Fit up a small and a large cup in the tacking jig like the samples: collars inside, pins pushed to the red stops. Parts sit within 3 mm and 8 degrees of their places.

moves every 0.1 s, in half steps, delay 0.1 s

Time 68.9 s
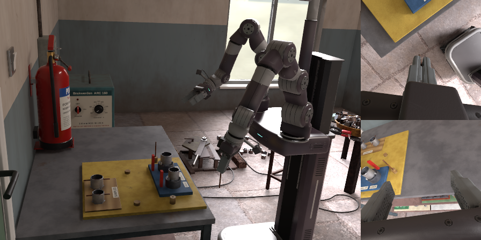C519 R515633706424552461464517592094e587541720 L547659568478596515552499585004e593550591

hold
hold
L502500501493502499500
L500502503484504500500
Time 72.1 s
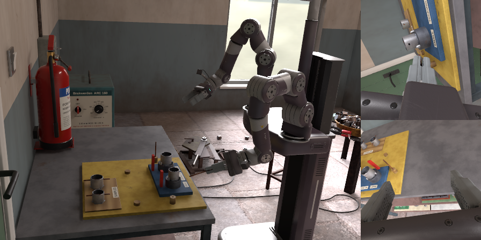C519 R516633706424552461464517592094e587541720 L535670589405531491532586461004e578584585

L487502513482514519500
L476502506486510514500
L473502501492506506500
L474498497
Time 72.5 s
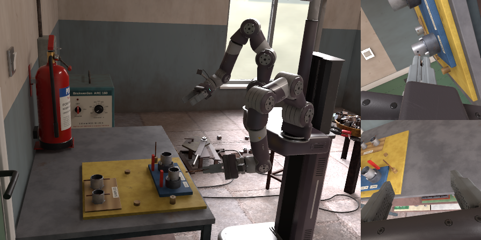C519 R516633706424552461464517592094e587541720 L530671592401517499515582445004e576594583

L487498497500500500500
L497498500
hold
hold
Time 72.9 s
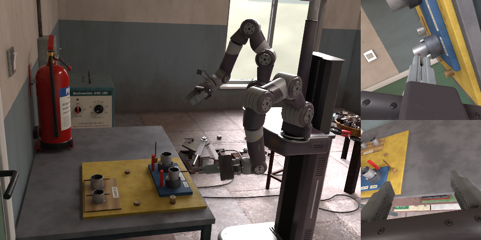C519 R516633706424552461464517592094e587541720 L528671591401517499515582445004e576593584

L500498500
L497498497
L494498498499500502500
L494498498
L494496498
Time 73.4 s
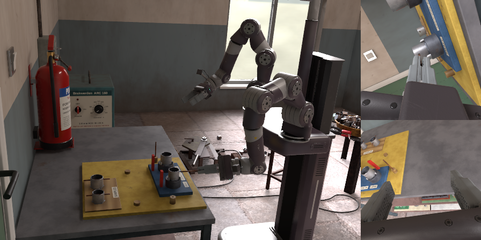C519 R516633706424552461464517592094e587541720 L527671591401516499514582445004e575593584

L496496499
L496498499
L494500501
L493500499
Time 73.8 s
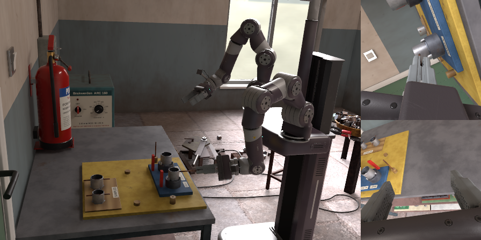C519 R516633706424552461464517592094e587541720 L525671590401516499514582445004e575593585

L491498498
L491498498
L491498498
L491498498
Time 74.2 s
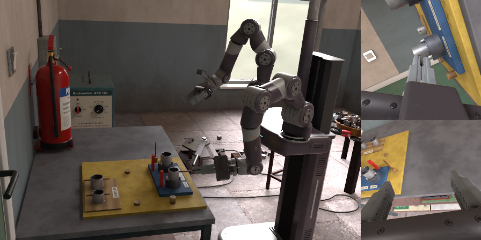C519 R516633706424552461464517592094e587541720 L523671590401516499514582445004e574593585

L491496498
L491498498
L491498498
L491498498
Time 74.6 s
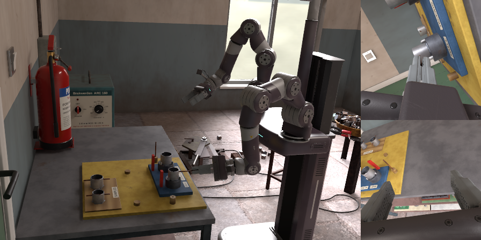C519 R516633706424552461464517592094e587541720 L521671589401516499514582445004e573593586

L490498500
L490498500
L491498498
L491498498
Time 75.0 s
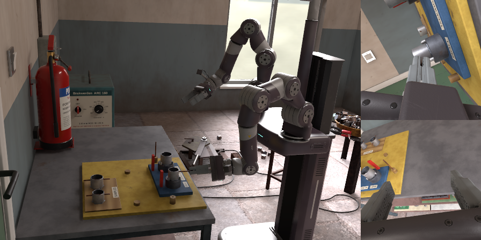C519 R516633706424552461464517592094e587541720 L519671589401516499514582445004e572592587

L491498498
L494498498
L496498499
L496498499
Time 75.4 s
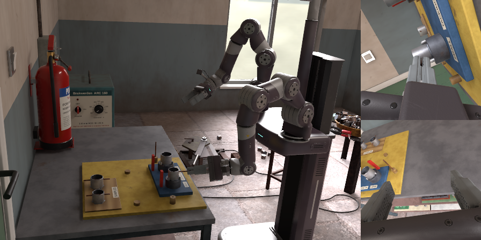C519 R516633706424552461464517592094e587541720 L517671588401516499514582445004e572592587

L494498498
L493498499
L491498498
L491498498
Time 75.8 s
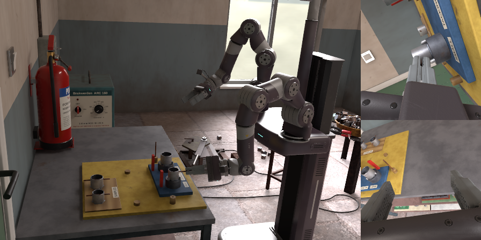C519 R516633706424552461464517592094e587541720 L515671588401516499514582445004e571592588

L491498498
L491498498
L491498498
L491498498
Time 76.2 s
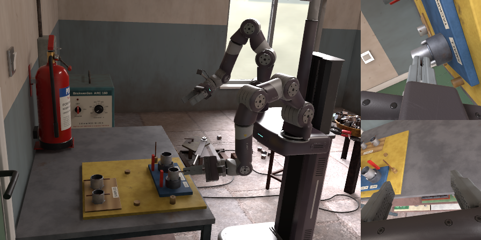C519 R516633706424552461464517592094e587541720 L513671587401516499514582445004e571592588

L493498499
L496498499
L497498500
L498498499500500500510
